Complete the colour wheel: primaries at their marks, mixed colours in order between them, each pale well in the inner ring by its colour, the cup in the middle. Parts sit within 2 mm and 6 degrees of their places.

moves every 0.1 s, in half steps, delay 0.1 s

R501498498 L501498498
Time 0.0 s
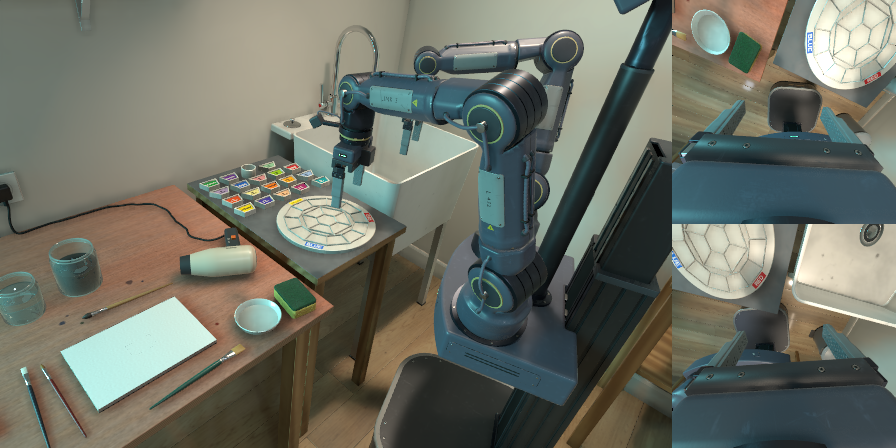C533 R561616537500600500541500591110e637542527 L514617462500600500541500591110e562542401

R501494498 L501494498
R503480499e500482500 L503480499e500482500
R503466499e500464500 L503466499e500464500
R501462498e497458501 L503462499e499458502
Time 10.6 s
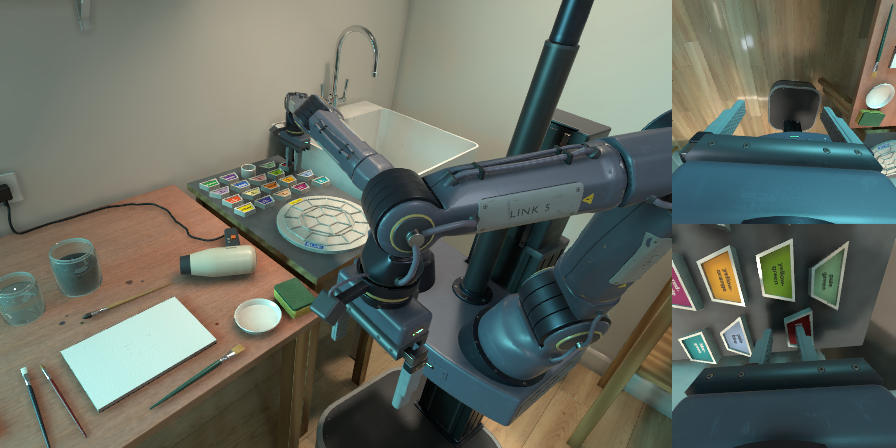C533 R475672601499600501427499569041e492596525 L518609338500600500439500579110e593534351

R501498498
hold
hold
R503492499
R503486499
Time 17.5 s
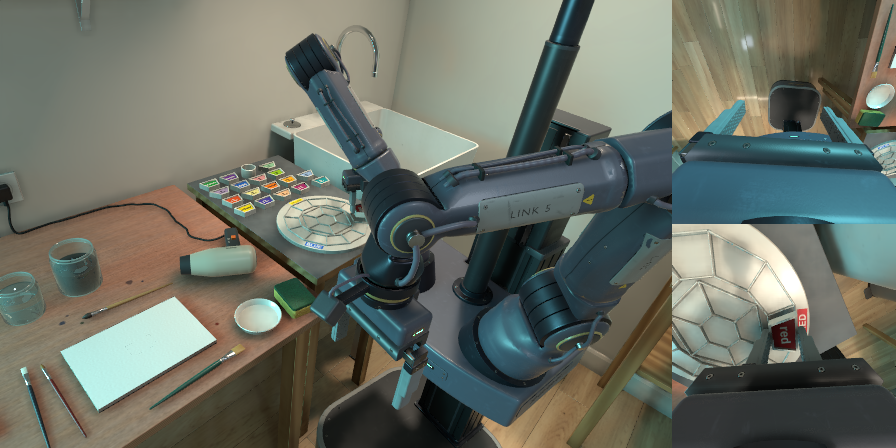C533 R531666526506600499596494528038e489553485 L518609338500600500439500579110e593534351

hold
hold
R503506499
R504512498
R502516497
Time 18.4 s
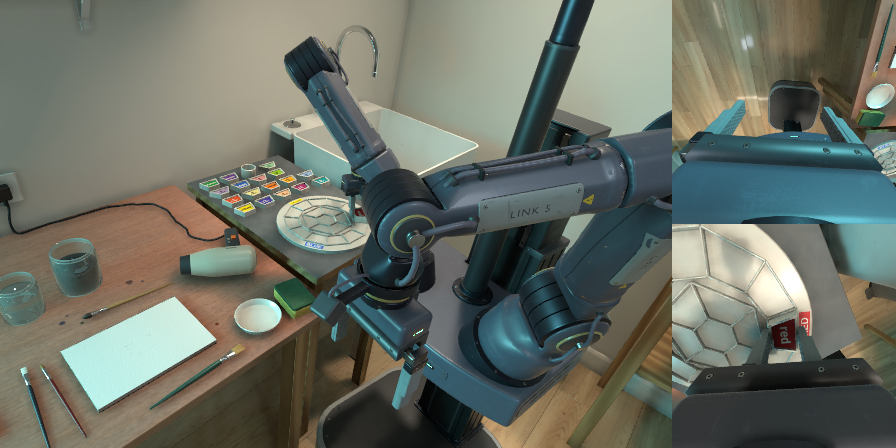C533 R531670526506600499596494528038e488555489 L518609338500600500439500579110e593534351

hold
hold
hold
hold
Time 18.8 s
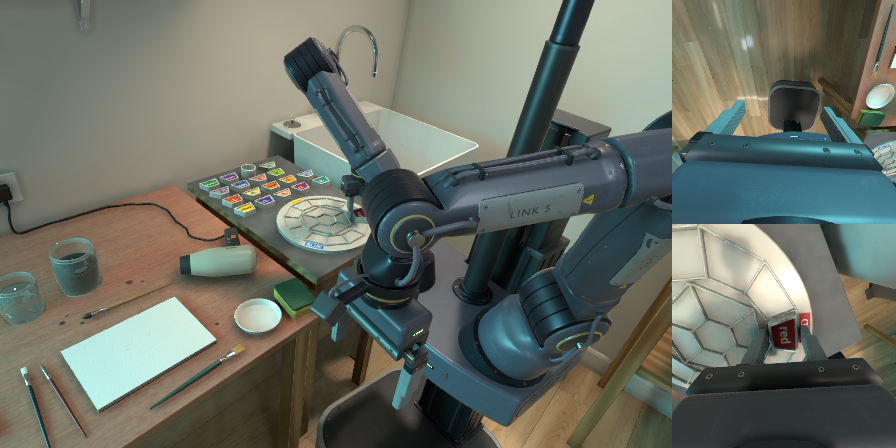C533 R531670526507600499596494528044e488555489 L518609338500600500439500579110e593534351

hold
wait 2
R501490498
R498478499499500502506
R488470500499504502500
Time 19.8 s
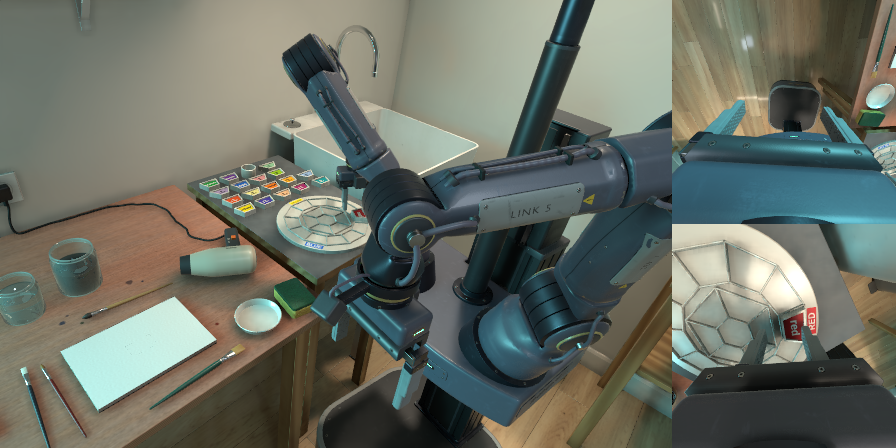C533 R519663526505600498599495514050e484554476 L518609338500600500439500579110e593534351

R377498500501544503500
R367500499501548503500
R366500501502550504500e456548440
R367500502501548505500e461550447
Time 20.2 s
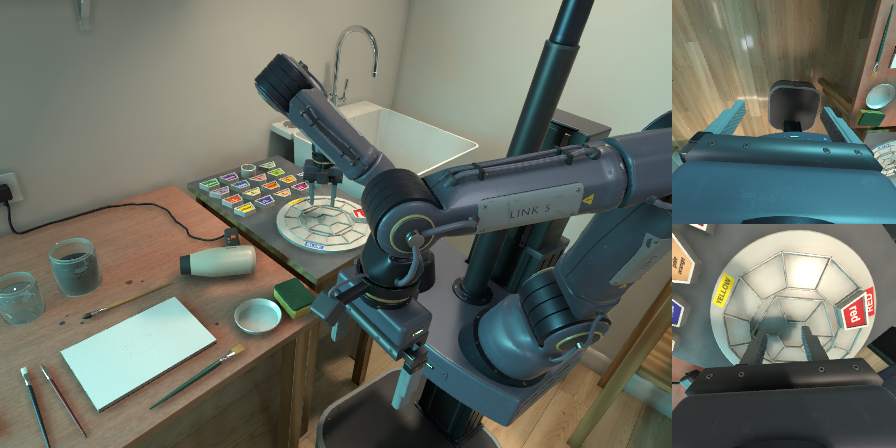C533 R495663525504600498599496484050e473564462 L518609338500600500439500579110e593534351

R367498502501548505500e467550458
R365500502502550504500
R369504503502548504500
R386514501502542504500
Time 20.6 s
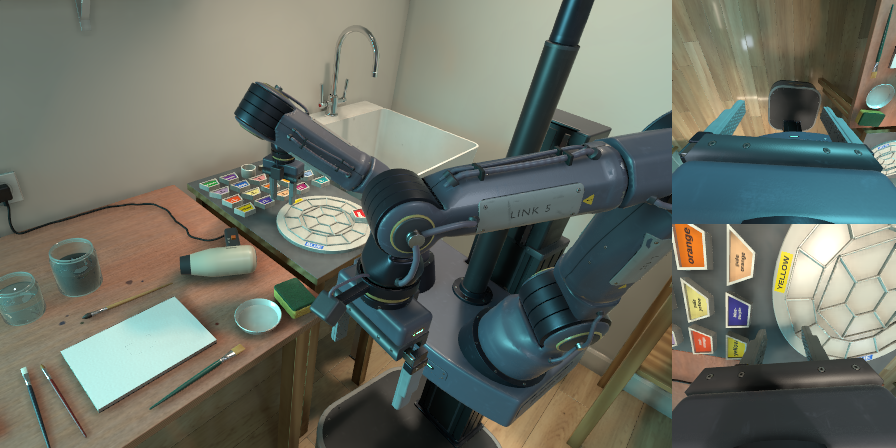C533 R466663525502600499587498451050e467575454 L518609338500600500439500579110e594534351

R408524502502534504500e477550496
R433528503501526503500e479546500
R461524503501516503500
R486512501
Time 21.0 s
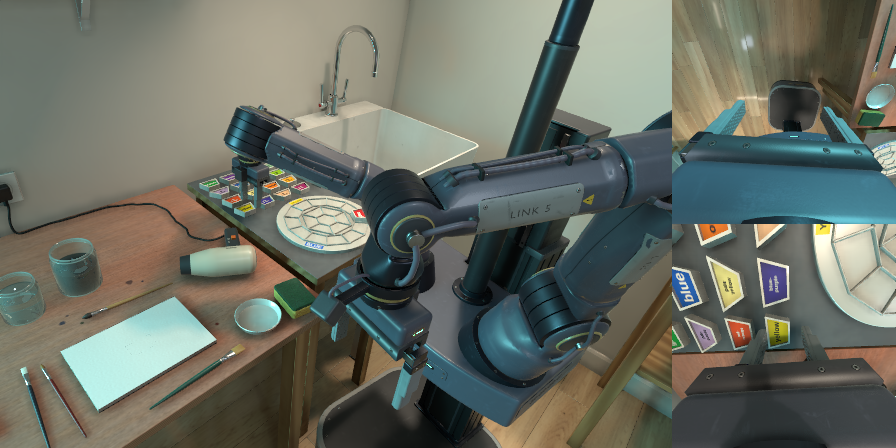C533 R448668525500600500574500432050e463584453 L518609338500600500439500579110e594534351

R497502501
hold
hold
hold
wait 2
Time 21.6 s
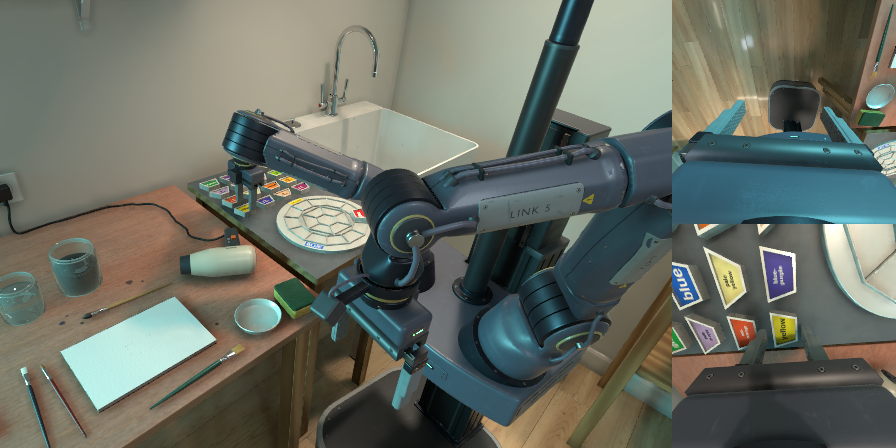C533 R446669525499600500573501431050e463584453 L518609338500600500439500579110e594534351

R504496500
hold
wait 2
R501508498
R502518497498502499500
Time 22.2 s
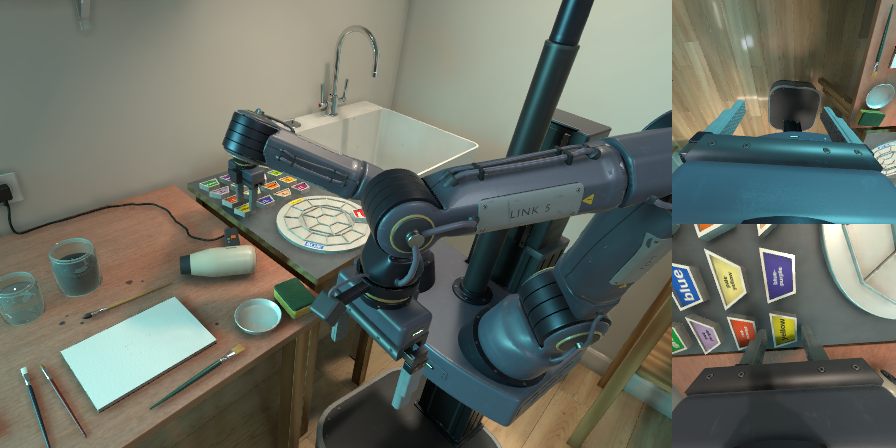C533 R447669525499600500573501431050e463584453 L518609338500600500439500579110e594534351

R502522497
R503518499500500500484
R503510499
R503504499
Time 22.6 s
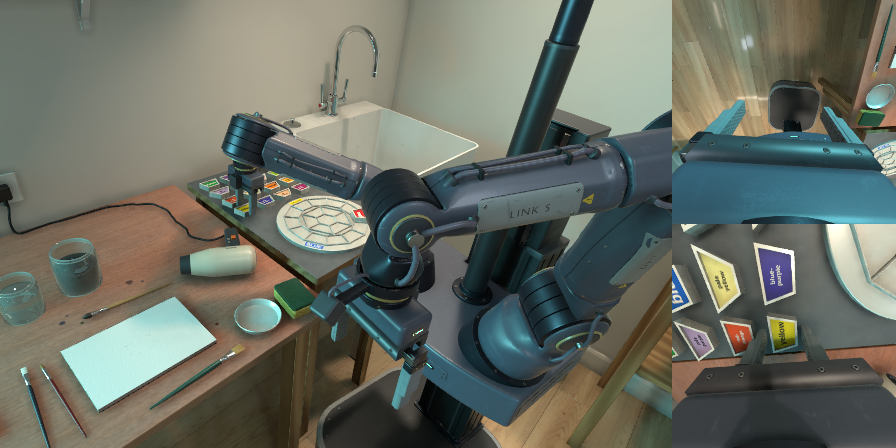C533 R447673525500600500572500431050e462586454 L518609338500600500439500579110e594534351

hold
hold
hold
R502498501500500500495
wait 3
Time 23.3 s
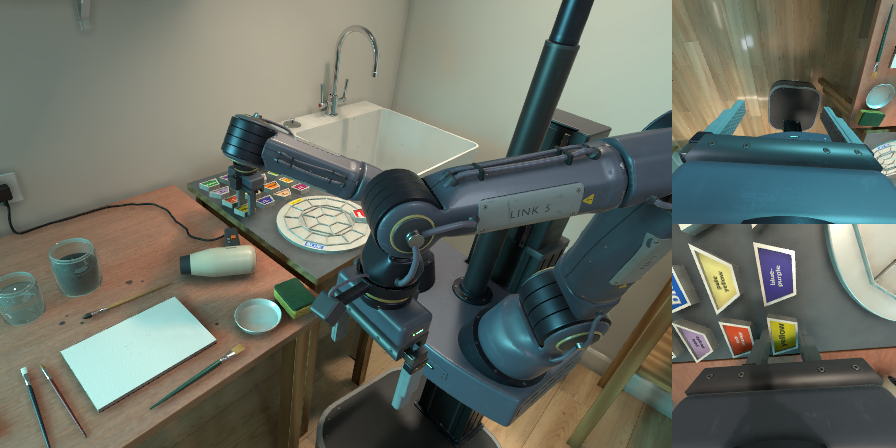C533 R447674525500600500572500431038e462586454 L518609338500600500439500579110e594534351

R503488499
R503478499
R504462500
R509452501e508480493
R528452504
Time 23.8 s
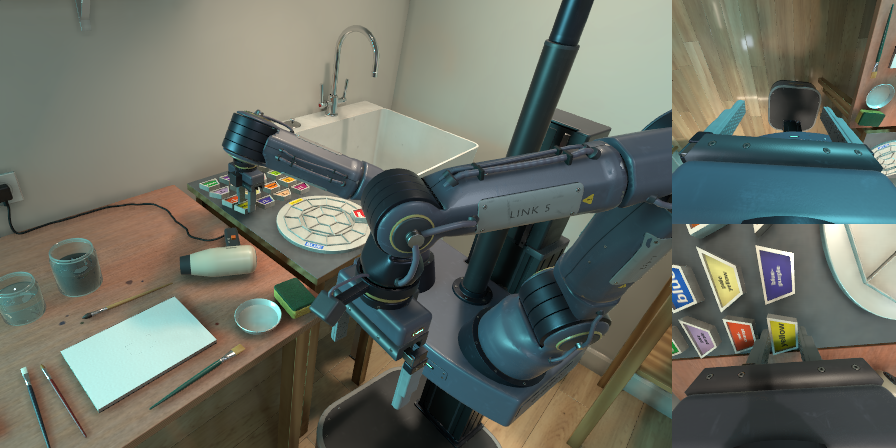C533 R447667525500600500572500431038e463582453 L518609338500600500439500579110e594534351

R549458512
R575472518
R600484523e511474520
R614494527e510478531
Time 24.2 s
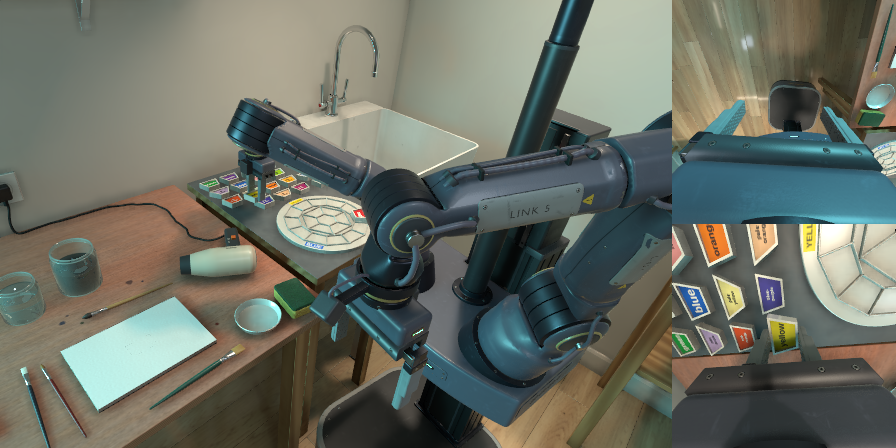C533 R459661528500600500572500431038e466576456 L518609338500600500439500579110e594534351

R617498529e511480541
R608508526501498498500e508488546
R589518522e504498544
R561522515
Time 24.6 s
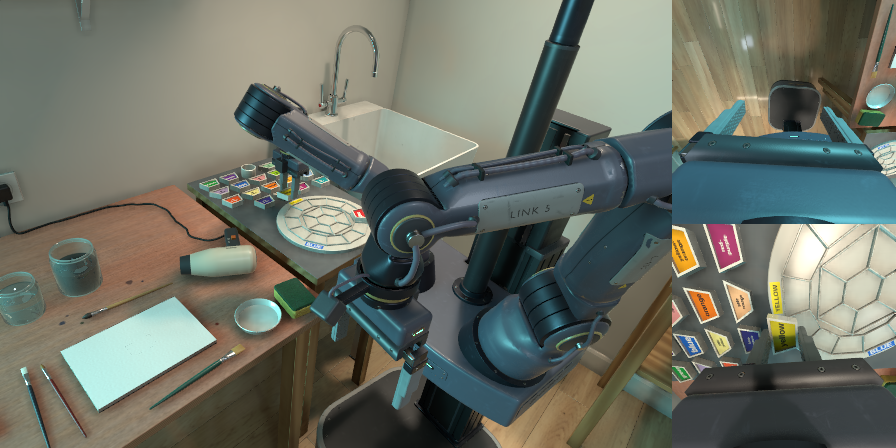C533 R482662534500600500573500431038e468573465 L518609338500600500439500579110e593534351

R537518508
R519510504
hold
R503498499
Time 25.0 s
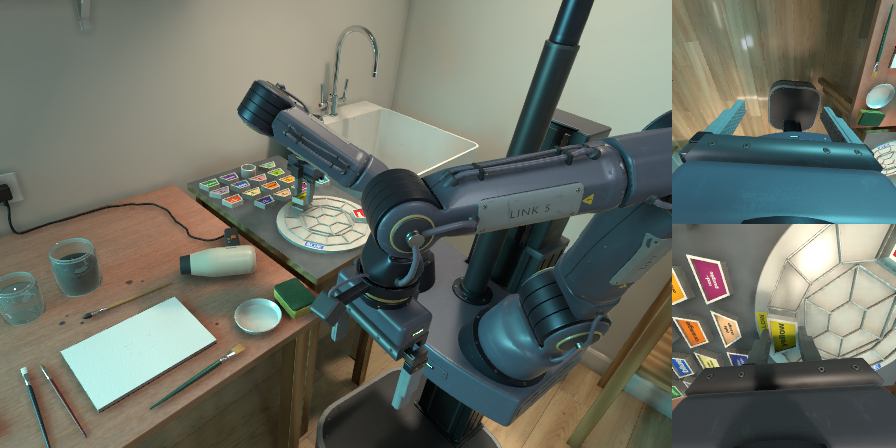C533 R489666536500600500573500432038e468573469 L518609338500600500439500579110e593534351

hold
hold
R502504501499502502500
R502512501
R502516501
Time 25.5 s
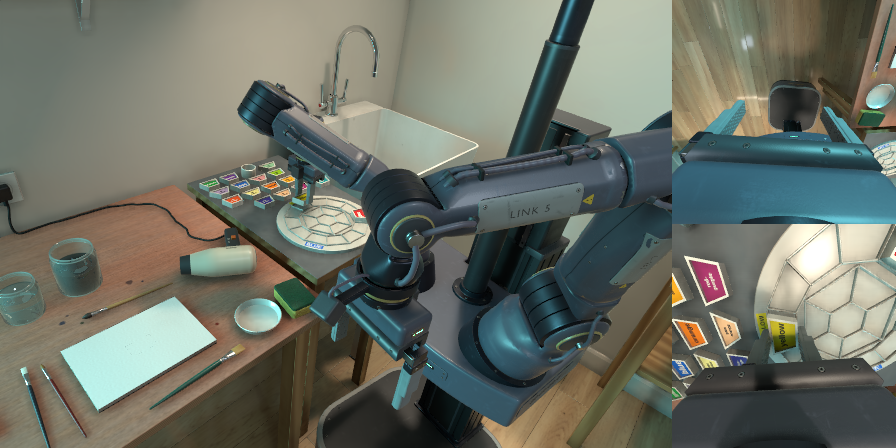C533 R489667536500600500572500431038e468574469 L518609338500600500439500579110e593534351

R500514500
R502510501
R503508499500500500510
R503502499500500500506
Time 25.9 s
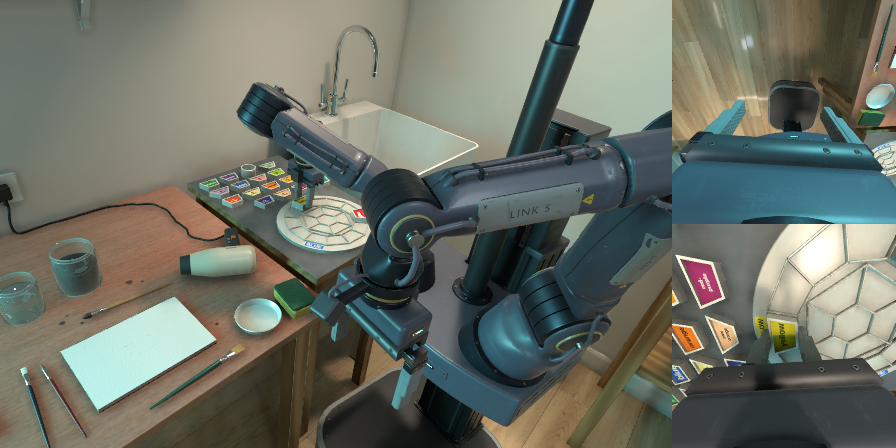C533 R488670536500600500572500431038e467575470 L518609338500600500439500579110e593534351

hold
hold
hold
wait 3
R503490499
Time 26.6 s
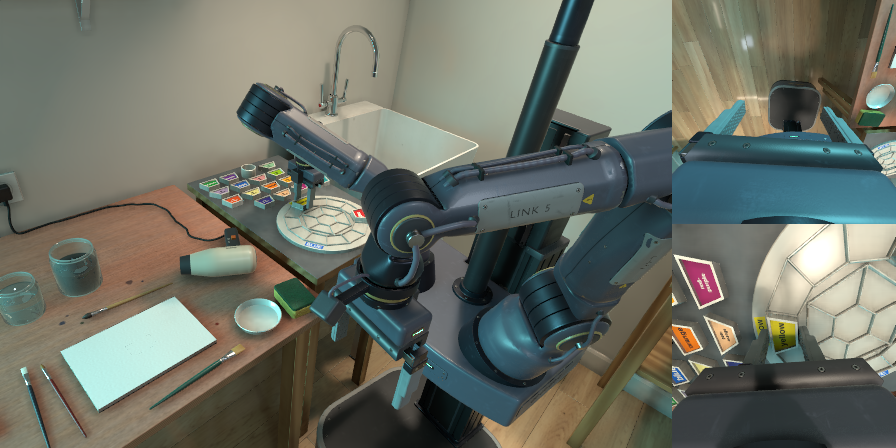C533 R488670536500600500572500431044e467575470 L518609338500600500439500579110e593534351

R503480499500500500506
R500470500
R494466503e505490491
R480474511e500500493
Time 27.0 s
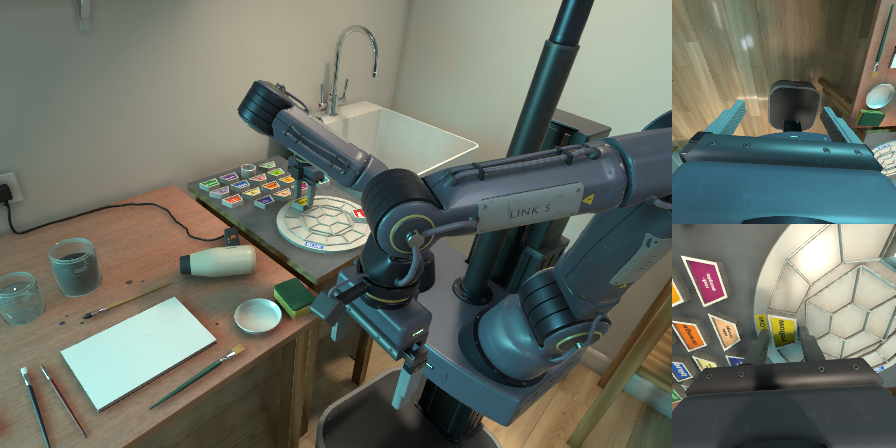C533 R488665536500600500572500431046e468573469 L518609338500600500439500579110e593534351

R460484521e494512499
R435492532e489522507
R413496542e485532517
R397500549e486540524
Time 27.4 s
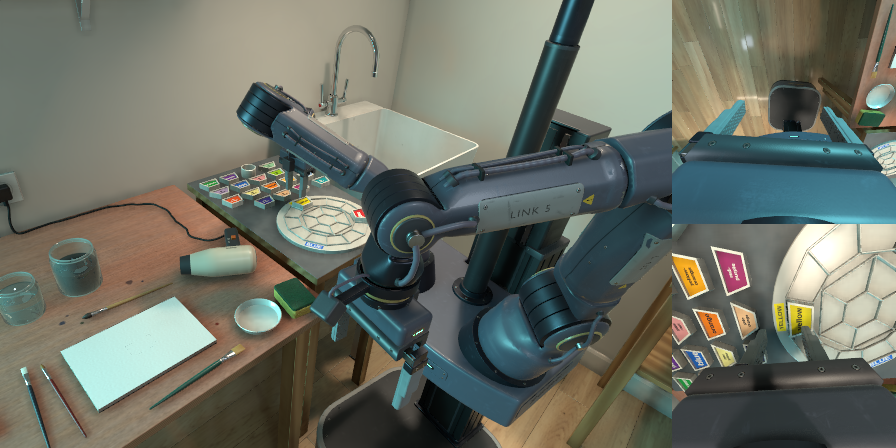C533 R474662543500600500572500431050e466577470 L518609338500600500439500579110e593534351

R390500554e487546534
R390500554e489548542
R391504552e493550552
R405516544e498550552
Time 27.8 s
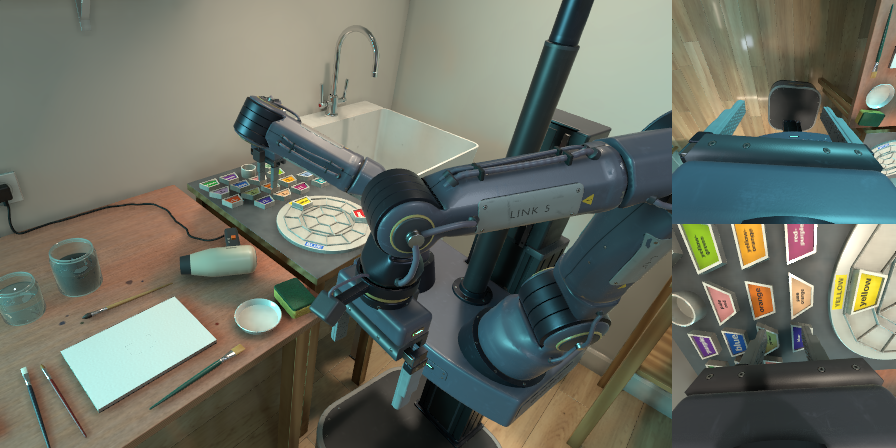C533 R453663552501600500572499431050e464588479 L518609338500600500439500579110e593534351

R423524536e501548549
R448524525e502540536
R469520517e502530524
R489510507
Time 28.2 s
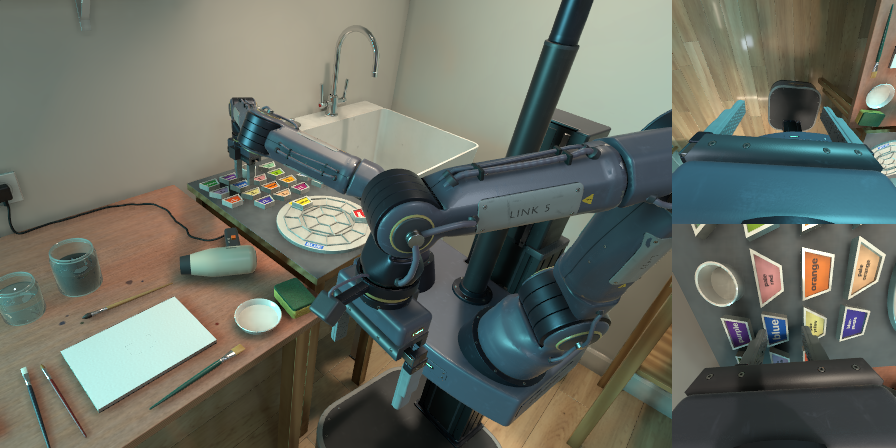C533 R438668559501600499572499431050e464596487 L518609338500600500439500579110e594534351

hold
R502498501
hold
hold
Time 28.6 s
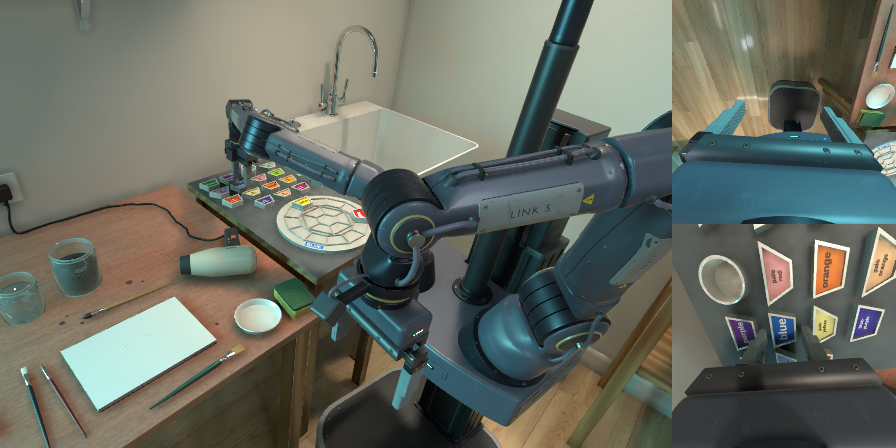C533 R437669560500600500572500431050e464597488 L518609338500600500439500579110e594534351

R503506499
R503516499
R501520498
R500516500502500501484
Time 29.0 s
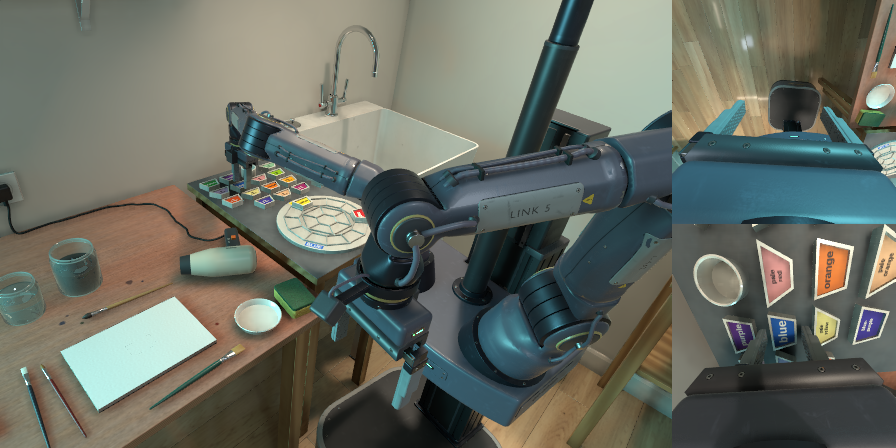C533 R437673560500600500572500431050e464598488 L518609338500600500439500579110e594534351

R502508501
R503504499
hold
hold
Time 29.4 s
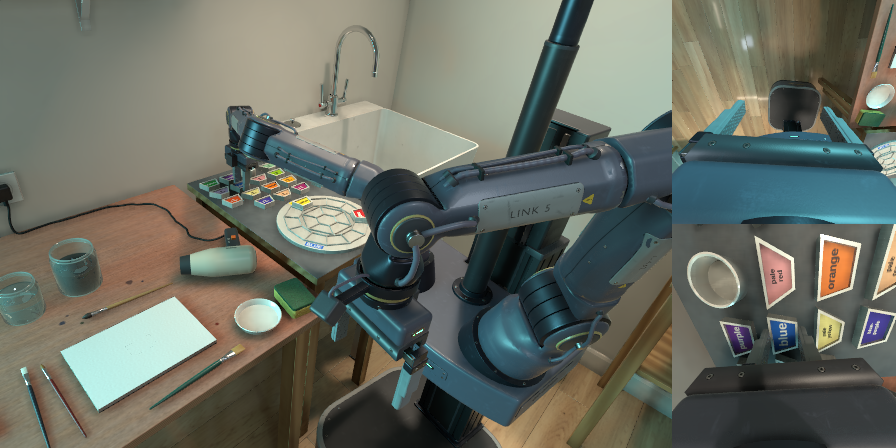C533 R437673560500600500572500431038e463599488 L518609338500600500439500579110e594534351

hold
R503500499499500502495
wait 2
R503490499
R504478498500498500500
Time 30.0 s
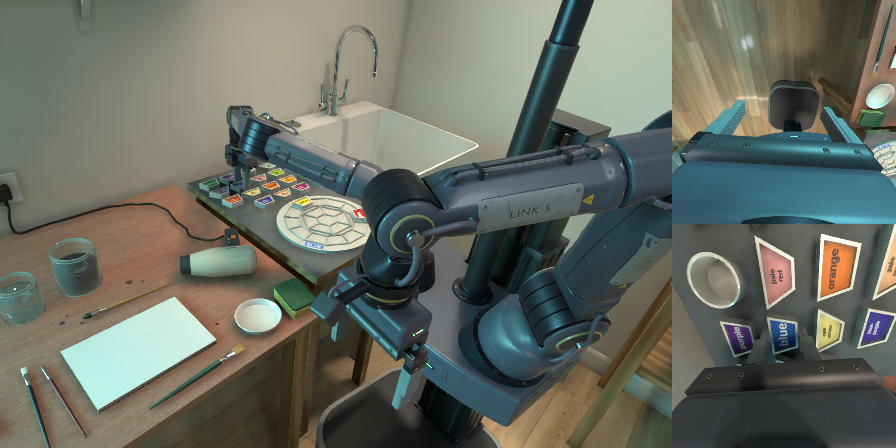C533 R437673560499600500572501431038e464598488 L518609338500600500439500579110e593534351

R509462492500492500500
R520452482500484500500
R537450464500468500500e497454454
R553456445500452500500
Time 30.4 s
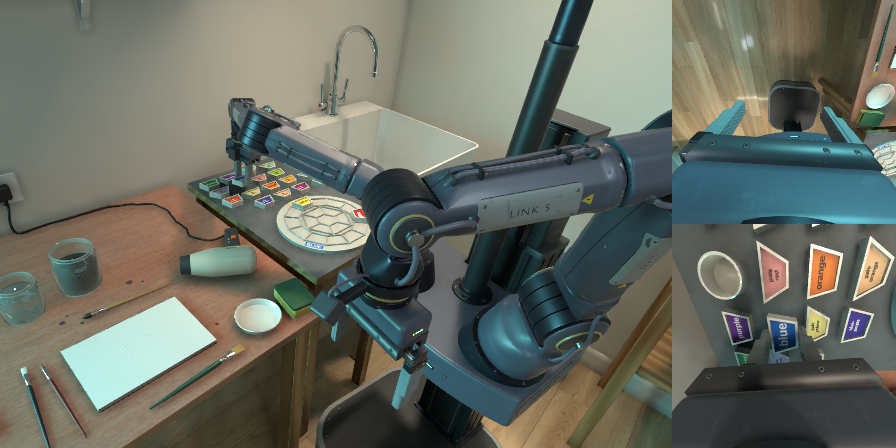C533 R442663554499600500584501445038e464591482 L518609338500600500439500579110e594534351

R570470427501436498500
R583486416499424497500
R589494411499418497500e525424429
R594496406499414497500e535424432
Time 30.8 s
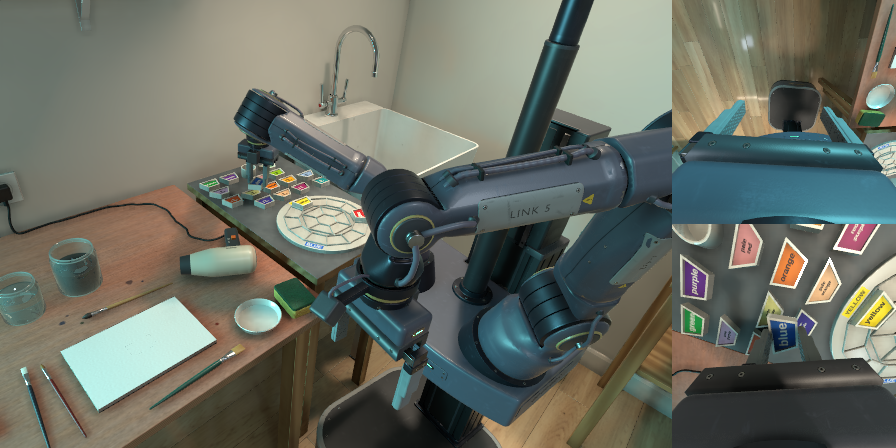C533 R457661539499600500600501490038e467574466 L518609338500600500439500579110e593534351

R592498405499416497500e545422443
R591498407498416499500e556418452
R594498406500414500500e568416459
R594498406501414498500e577418466
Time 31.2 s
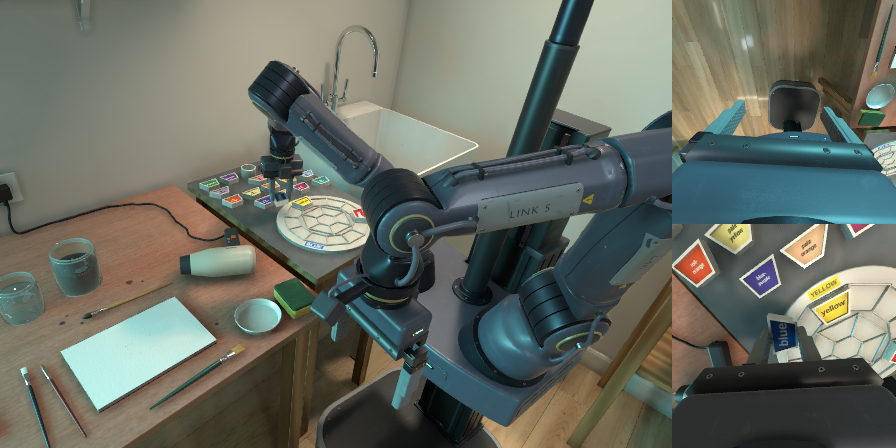C533 R477661519499600500586501550038e479556456 L518609338500600500439500579110e593534351

R591498407501414498500e585422473
R586502411501418498500e588432480
R577510422499428497500e577448494
R565518436498442499500e561462510
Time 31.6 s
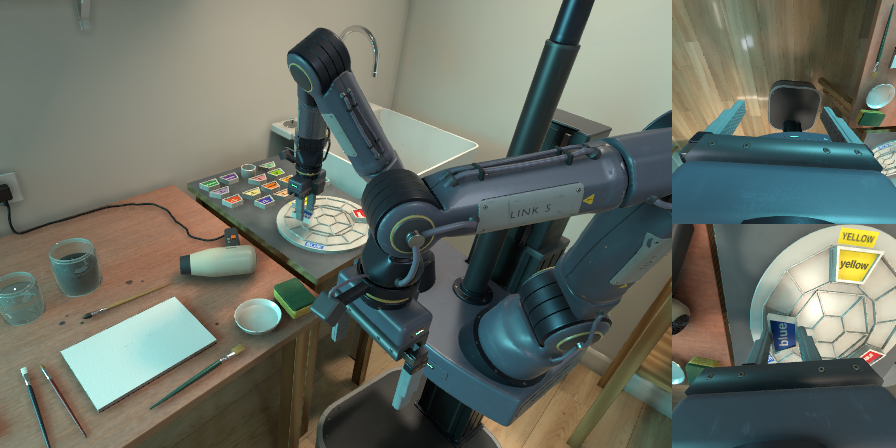C533 R497662499500600500538500592038e498541453 L518609338500600500439500579110e593534351

R543522458500460500500
R526518476500476500500
R511510488500488500500
hold
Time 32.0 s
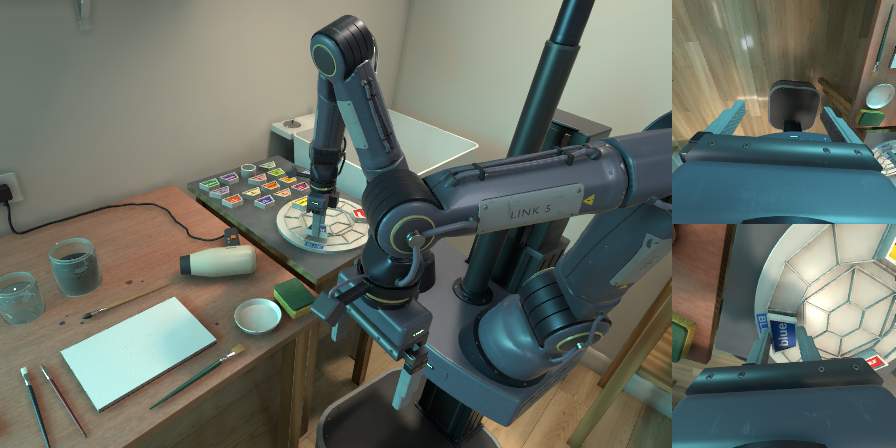C533 R501665494500600500523500597038e504538457 L518609338500600500439500579110e593534351

hold
R502498501
R502500501
R502506501
R501512503500502500500
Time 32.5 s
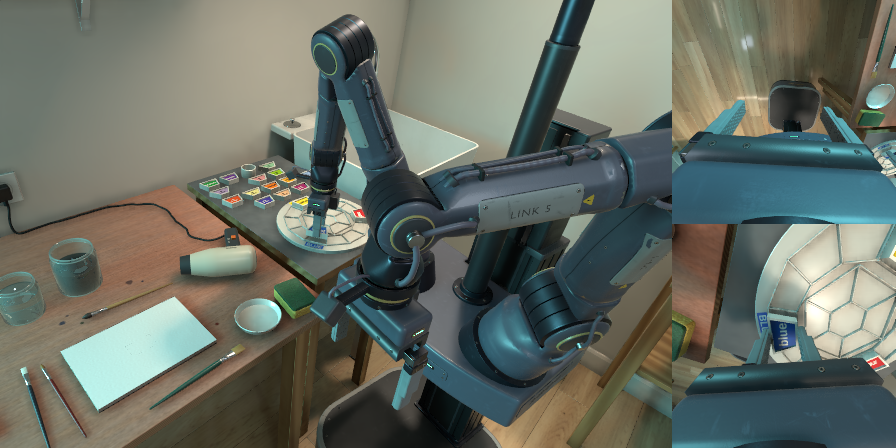C533 R501667494500600500523500597038e503538458 L518609338500600500439500579110e593534351

R501514503
R500514500
R502512501
R502508501500500500510
